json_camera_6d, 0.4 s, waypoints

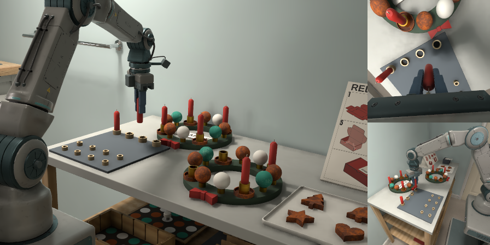R -141 -45 1421, -2 96 29, 48 26 -84, 19. Base. Camera 491, 3 -96 -28
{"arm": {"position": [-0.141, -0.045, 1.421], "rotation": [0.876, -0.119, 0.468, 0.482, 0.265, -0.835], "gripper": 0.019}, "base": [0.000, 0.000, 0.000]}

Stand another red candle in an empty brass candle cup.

{"arm": {"position": [-0.062, -0.019, 1.294], "rotation": [0.872, -0.120, 0.475, 0.489, 0.263, -0.832], "gripper": 0.014}, "base": [0.000, 0.000, 0.000]}
